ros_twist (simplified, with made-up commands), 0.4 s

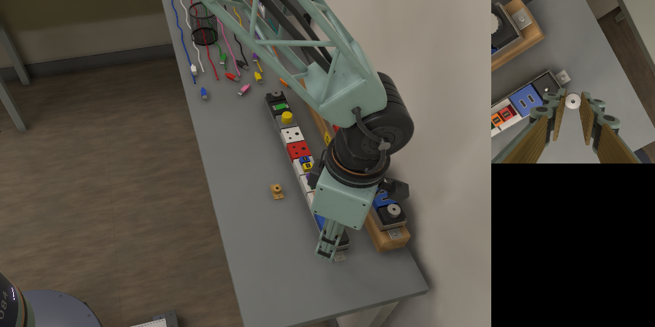R 790 -114 73, -1 -1 -100, -63 -77 1, 23. Base. Camera 532 -459 817, 16 60 -78, 97 -25 1

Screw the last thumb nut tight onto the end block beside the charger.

twist: {linear: {x: 0.073, y: 0.062, z: 0.002}, angular: {x: 0.00, y: 0.00, z: 0.69}}
gripper: {position: 0.014}
cmd_vel: {linear: {x: 0.000, y: 0.000}, angular: {z: 0.000}}
